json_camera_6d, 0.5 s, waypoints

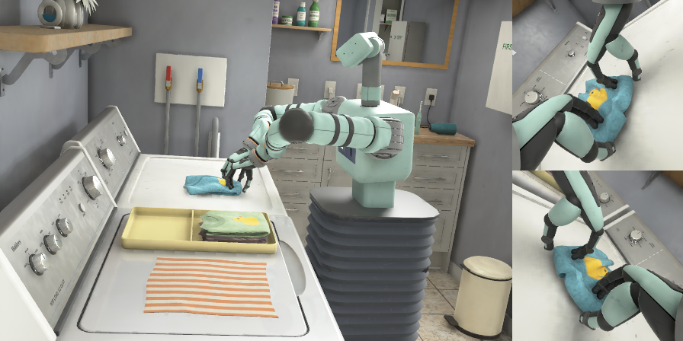R -77 30 1887, -17 96 20, -85 -4 -53, 32, tips 13 17 105, 17 62 105, 4 62 105. L -60 56 1795, -17 94 29, 93 25 -28, 32, tips 12 -17 104, 18 -61 105, 3 -62 105. Base. Camera 529, 8 -96 -26
{"right": {"position": [-0.077, 0.030, 1.887], "rotation": [0.504, 0.262, -0.823, -0.847, -0.037, -0.530], "gripper": 0.032, "thumb": [0.013, 0.017, 0.105], "index": [0.017, 0.062, 0.105], "middle": [0.004, 0.062, 0.105]}, "left": {"position": [-0.060, 0.056, 1.795], "rotation": [0.339, -0.217, 0.916, 0.925, 0.255, -0.282], "gripper": 0.032, "thumb": [0.012, -0.017, 0.104], "index": [0.018, -0.061, 0.105], "middle": [0.003, -0.062, 0.105]}, "base": [0.000, 0.000, 0.000]}

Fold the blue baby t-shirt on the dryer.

{"right": {"position": [-0.078, 0.043, 1.891], "rotation": [0.503, 0.263, -0.823, -0.849, -0.030, -0.528], "gripper": 0.032, "thumb": [0.013, 0.017, 0.105], "index": [0.018, 0.061, 0.105], "middle": [0.004, 0.062, 0.105]}, "left": {"position": [-0.061, 0.069, 1.798], "rotation": [0.338, -0.216, 0.916, 0.925, 0.255, -0.281], "gripper": 0.032, "thumb": [0.013, -0.017, 0.104], "index": [0.018, -0.061, 0.105], "middle": [0.003, -0.062, 0.105]}, "base": [0.000, 0.000, 0.000]}
